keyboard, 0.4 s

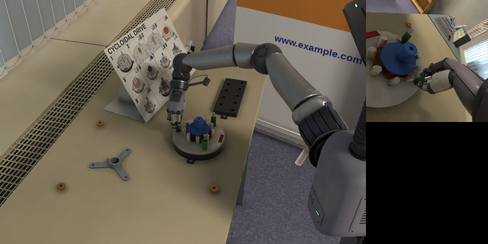R -18 833 1070, 0 100 0, -29 0 -96, 11, tips 12 26 104, 20 49 105, 6 50 105, -8 35 50. Base. Camera 903, 0 61 79, 100 0 0

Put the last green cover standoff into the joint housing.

> r3 s1 z6 thumb 0 -9 1 index 1 7 1 middle 0 8 2
